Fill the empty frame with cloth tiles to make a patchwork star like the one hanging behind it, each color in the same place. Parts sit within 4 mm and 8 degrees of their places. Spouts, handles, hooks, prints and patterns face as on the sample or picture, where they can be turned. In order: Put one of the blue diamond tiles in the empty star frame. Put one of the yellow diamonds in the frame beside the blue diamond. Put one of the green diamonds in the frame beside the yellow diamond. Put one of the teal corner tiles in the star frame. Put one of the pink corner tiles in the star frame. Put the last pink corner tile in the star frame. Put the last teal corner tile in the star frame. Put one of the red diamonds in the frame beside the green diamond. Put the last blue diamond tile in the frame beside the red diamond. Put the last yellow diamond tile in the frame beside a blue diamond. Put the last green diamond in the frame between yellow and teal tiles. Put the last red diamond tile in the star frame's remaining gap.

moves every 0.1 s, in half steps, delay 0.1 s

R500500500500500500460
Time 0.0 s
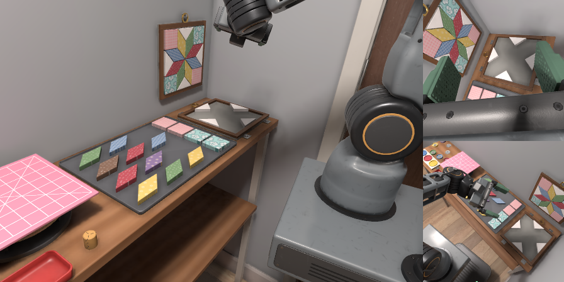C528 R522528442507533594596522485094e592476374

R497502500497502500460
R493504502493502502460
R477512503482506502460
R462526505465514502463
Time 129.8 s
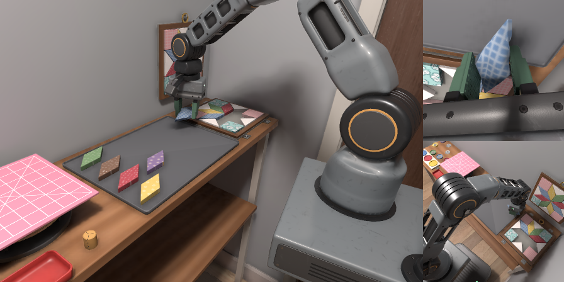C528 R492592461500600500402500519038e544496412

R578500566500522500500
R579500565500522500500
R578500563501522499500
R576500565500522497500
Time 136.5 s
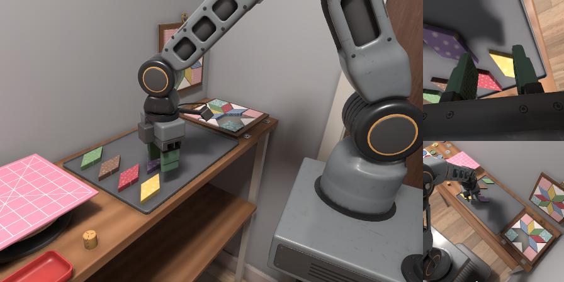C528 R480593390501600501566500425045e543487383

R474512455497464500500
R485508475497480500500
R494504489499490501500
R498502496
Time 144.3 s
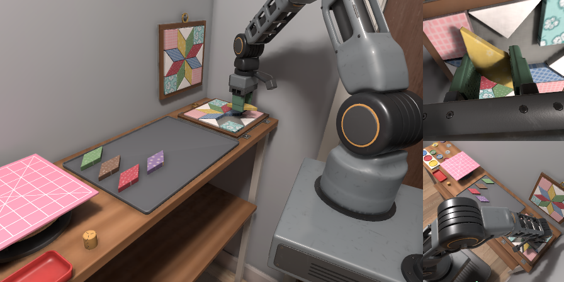C528 R533593483500600500445500416038e562493422

hold
R497504500
R497508500
R497514500
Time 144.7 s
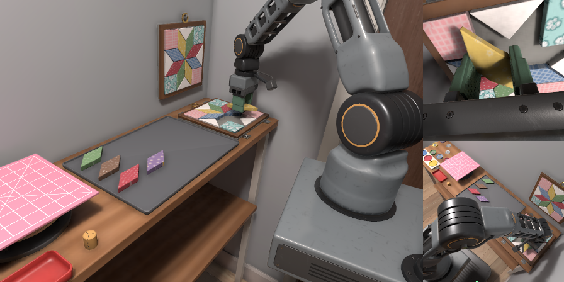C528 R533594484500600500445500417038e562493422

R499520499
R500520500
R500516500
R500512500
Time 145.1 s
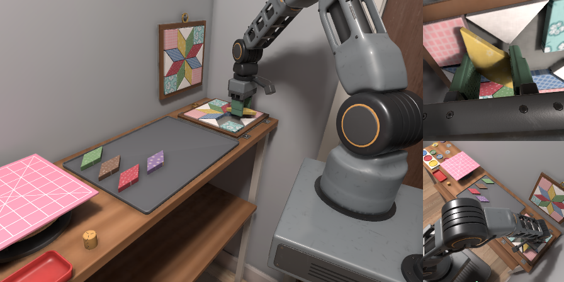C528 R533597484500600500445500417038e561495424

R501508499499502501500
hold
R500500500500500500500
hold
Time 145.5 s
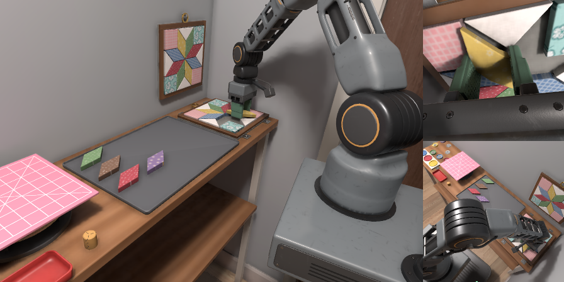C528 R533599484500600500444500417038e561496424

hold
R500500500500500500507
hold
hold
hold
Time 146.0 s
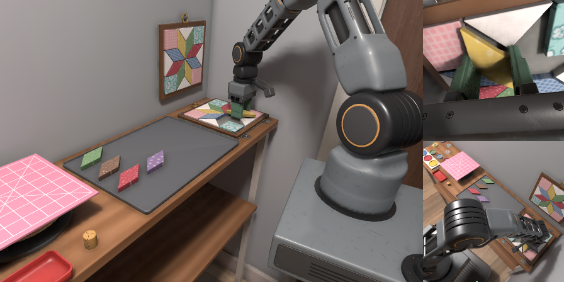C528 R533599484500600500444500417038e561496424

hold
hold
hold
R500492500
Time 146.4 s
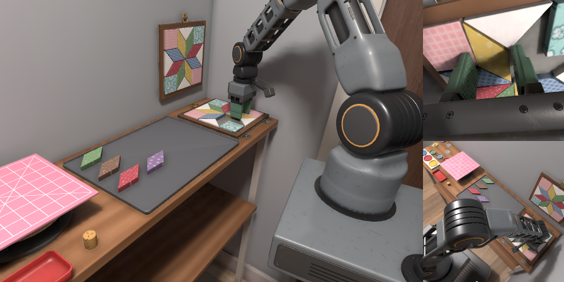C528 R533599484500600500444500417045e561496424

R500484500
R500476500
R500470500
R500472500
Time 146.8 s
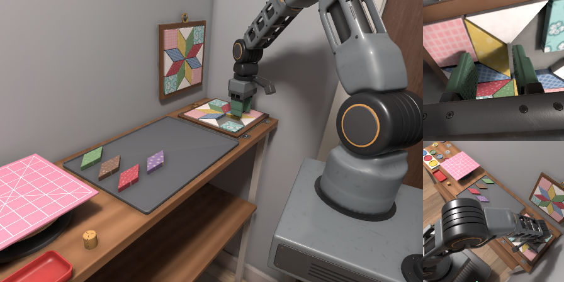C528 R533596484500600500444500417045e562494423

R500480500
R500490500
R500496500
hold
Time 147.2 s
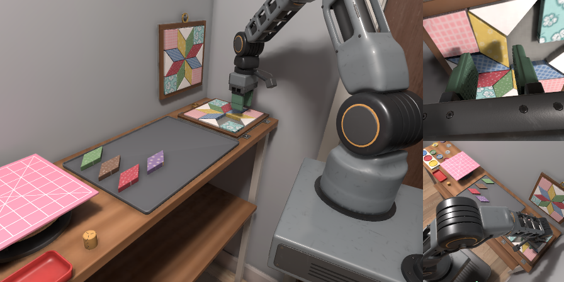C528 R533592484500600500444500417045e563493421

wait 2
R499500499
R490500493500496500500
R480500483500490500500
R461500468500480500500
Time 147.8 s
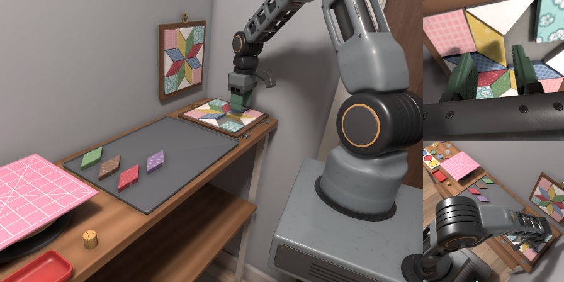C528 R532592482500600500446500416045e562493421

R441500455500472500500
R419500437500462500500
R404500424500454500500
R395500416500448500500
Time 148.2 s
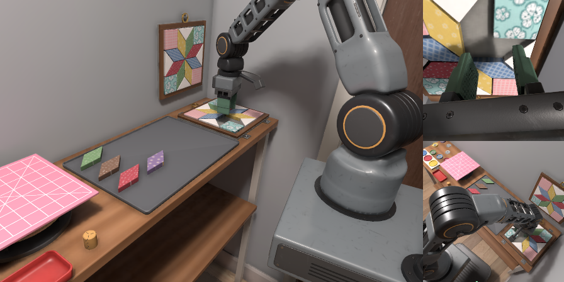C528 R518592471500600500467500406045e557491417

R389500413499446501500
R386500410499446501500
R386500410499446501500
R386500413499446501500
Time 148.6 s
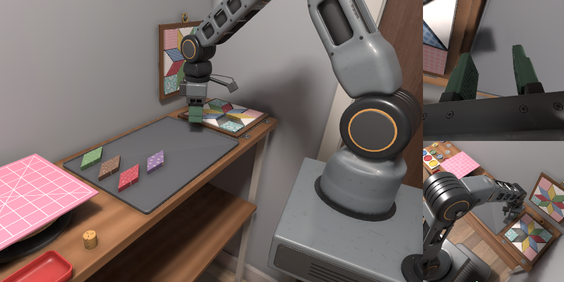C528 R494592452500600500506500400045e548492409

R386500413499446501500
R385500412500446500500
R386502410500444500500
R386506410499446501500
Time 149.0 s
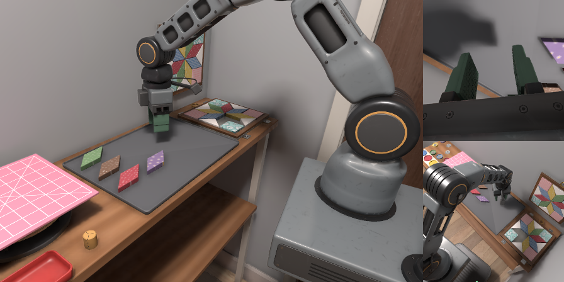C528 R470592433501600501545500411045e536497402

R388508415499448501500
R395510422499450501500
R408512431499456501500
R430514446499466501500
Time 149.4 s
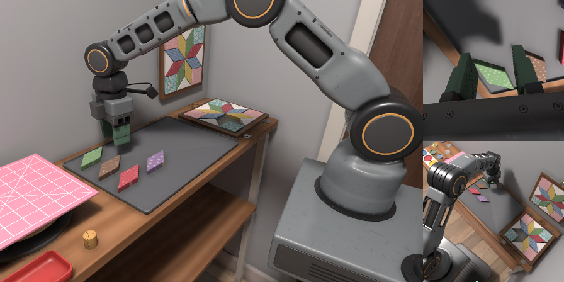C528 R447593415500600500575500434045e523507395

R451512461500476500500
R470508479500486500500
R486506492
R496504499
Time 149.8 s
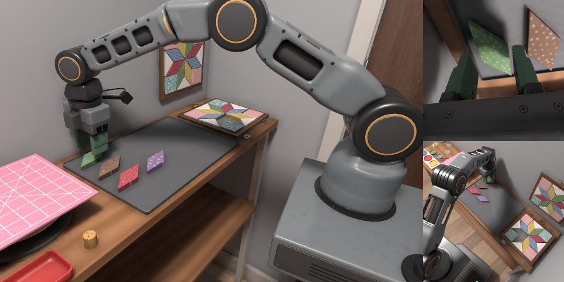C528 R437595408500600500584500446045e516517391

hold
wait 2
R499508499
R498516496500498500500
R498526493
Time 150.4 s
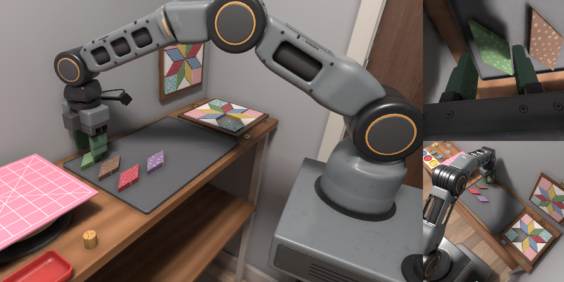C528 R437596407500600500584500446045e515518391

R498528496
R499526499
R499516499
R501512499
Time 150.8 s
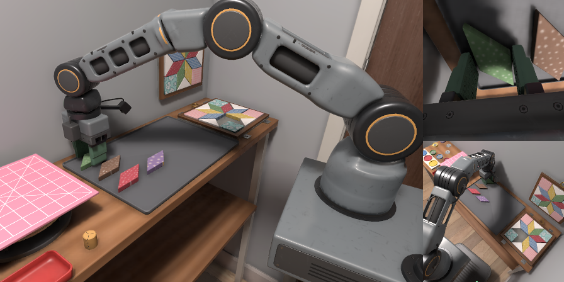C528 R437601407500600500585500447045e514520391

hold
hold
R500496500
R500482500
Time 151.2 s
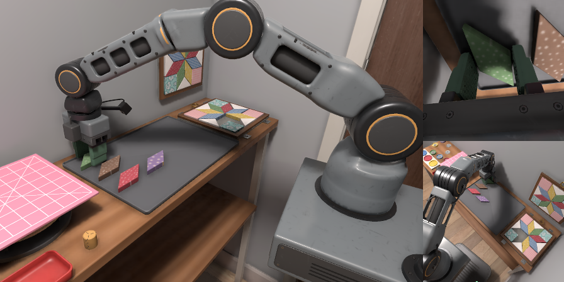C528 R437601407499600501585501447045e514520391

R500470500
R501466499
R500480500
hold
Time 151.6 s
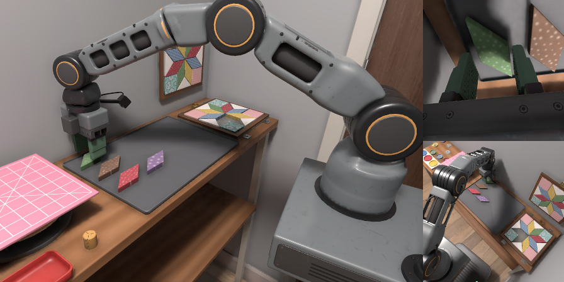C528 R437596406500600500585500447045e515518391

hold
hold
R500508500
R500516500
R500524500
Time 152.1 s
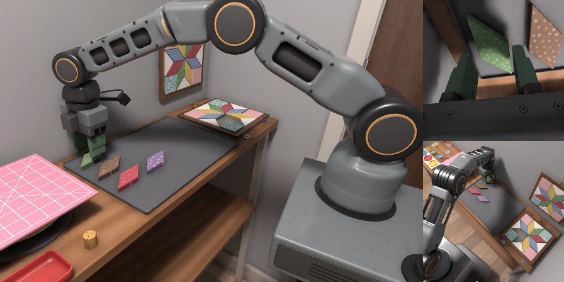C528 R437596406500600500585500447045e515518391

R503526500
R506518497
R508506494
R508498494
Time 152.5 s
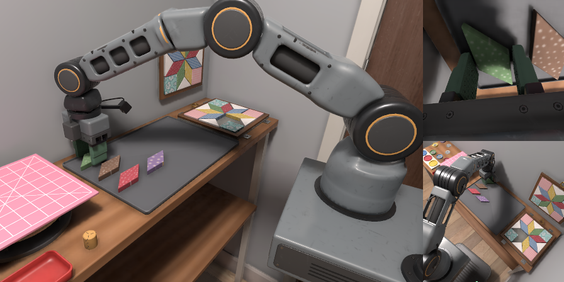C528 R437601406500600500585500447045e514520391

R506498497
hold
R499502501
R497508503
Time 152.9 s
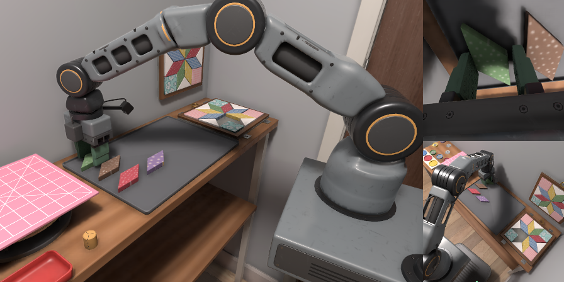C528 R438601406500600500585500447045e515518390

R499514501
R500510500
hold
hold
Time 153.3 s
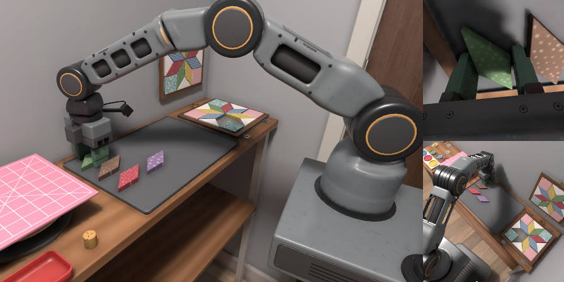C528 R438603406500600500585500447045e514519391

R500502500500502500500
R500502500500504500500
hold
hold
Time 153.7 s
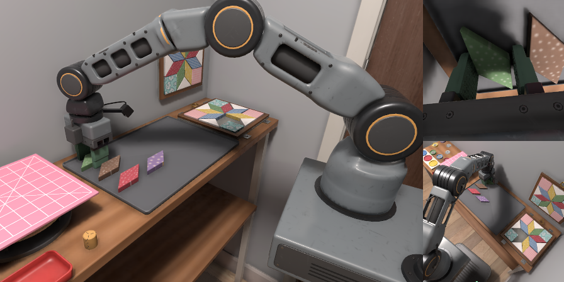C528 R438603406500600500584500445045e514519391

R499502501500502500500
hold
hold
R499502501500502500492
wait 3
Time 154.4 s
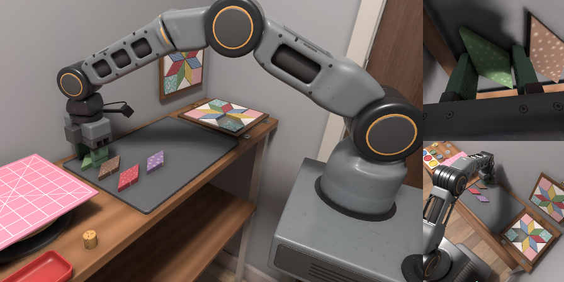C528 R438603406499600500583501444043e514519391

hold
hold
R500500500499500499497
hold
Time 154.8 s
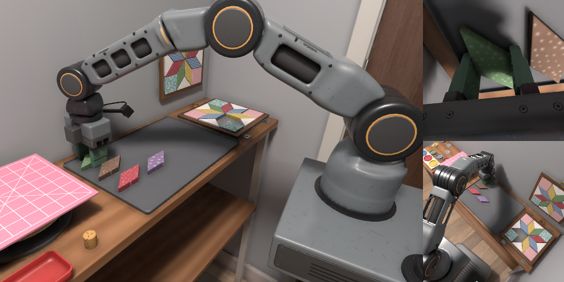C528 R438603406499600500583501444039e514519391

hold
R501496501
R501488501
R500478500
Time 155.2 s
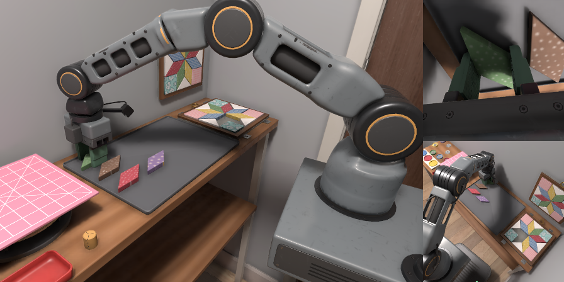C528 R438602406500600500583500444039e514519391

R500470500
R501466501
R504466504500504500500
R511472508501510499500
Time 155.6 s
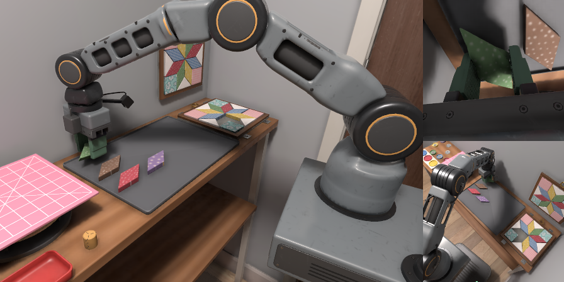C528 R438596406500600500583500444038e516517391

R520478517501516499500
R533488526500524500500
R545496534500532500500
R556498543500542500500
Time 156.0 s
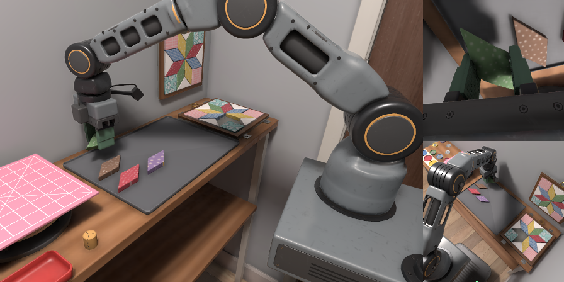C528 R444592410500600500574500433038e519511392

R565498551501550501500
R575500558500556500500
R580500561500558500500
R580500561501560499500
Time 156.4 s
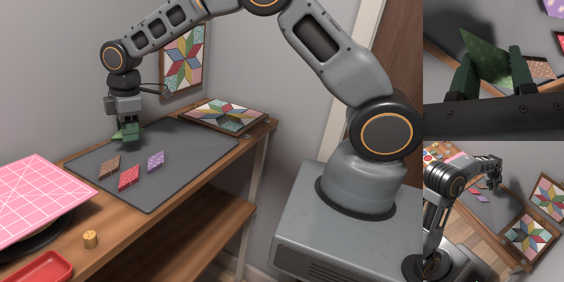C528 R458592422500600500543500410038e527503396

R580498561501560499500
R581500563501560499500
R581500563500560500500
R582500562500560500500
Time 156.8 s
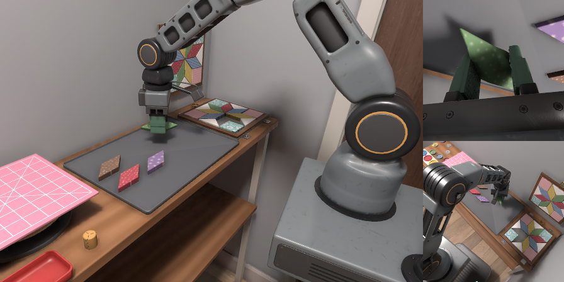C528 R475592435500600500500500400038e536496401

R580498561501560499500
R580498561501560499500
R580500561501562499500
R579500562500560500500
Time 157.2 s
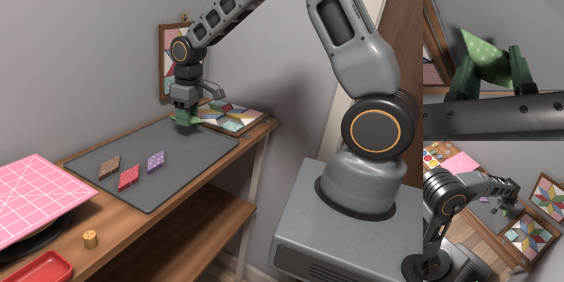C528 R493592449500600500456500410038e545492406

R579500562500560500500
R580500561500560497500
R578500561500558497500
R572500558501554499500
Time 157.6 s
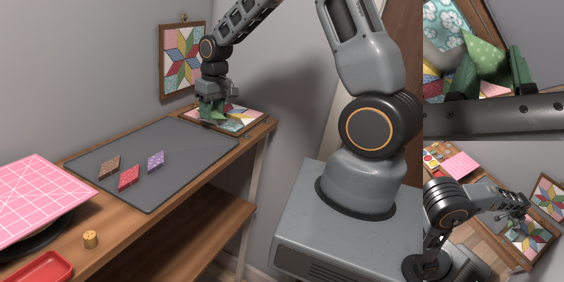C528 R510592462500600500421500438038e553490411

R566502552501550499500
R556504543501542499500
R545504534500534500500
R532504525500524500500
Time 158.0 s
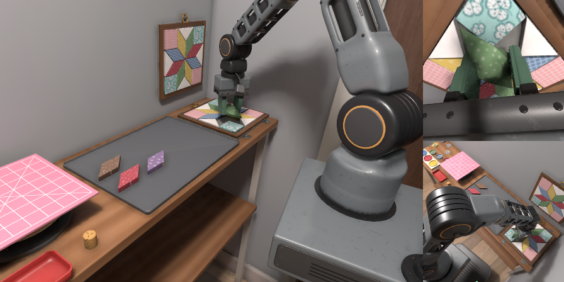C528 R524593472500600500405500469038e558490416

R522504515500516500500
R511502508501508499500
R504500504501504499500
hold
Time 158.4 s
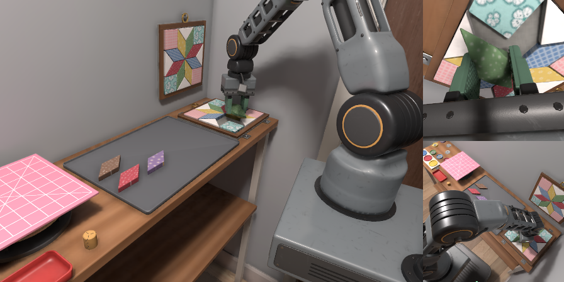C528 R528593476500600500402500480038e560491418

hold
R501506499
R500512497
R499516499
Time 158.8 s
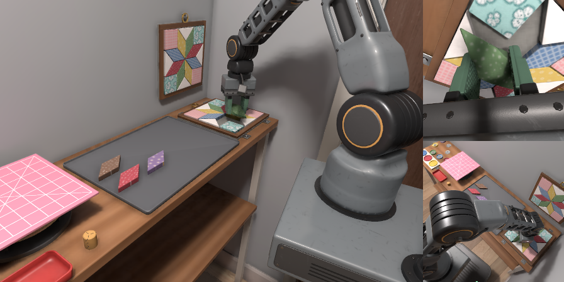C528 R528594476500600500402500480038e560491418

R499518499
R500520500
R500518500
R500512500
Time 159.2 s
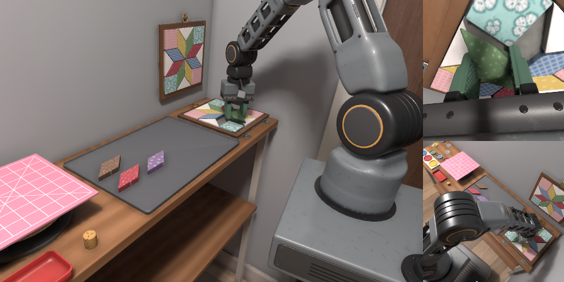C528 R528598475500600500402500480038e559492419

R500506500
hold
R500502500
hold
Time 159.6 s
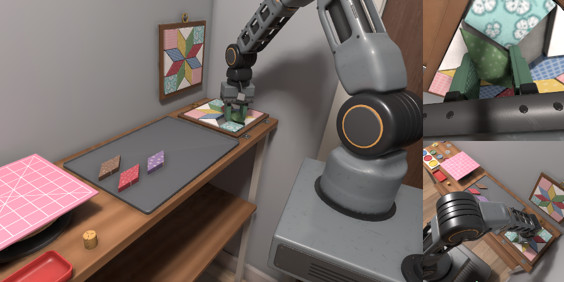C528 R528599475500600500402500480038e559493420

hold
R500498500500500500507
hold
R500500500
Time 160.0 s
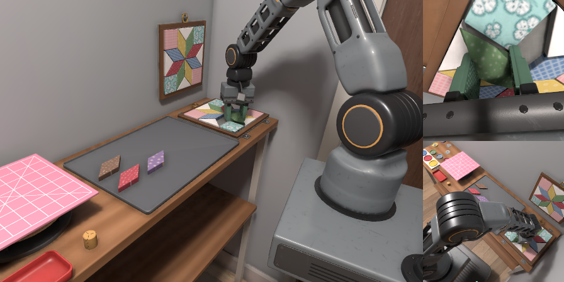C528 R528599475500600500402500480038e559493420

hold
hold
hold
hold
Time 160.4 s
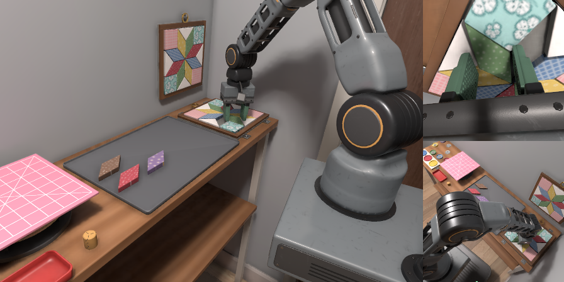C528 R528599475500600500402500480045e559493420

R500492500
R500484500
R500474500
R500470500
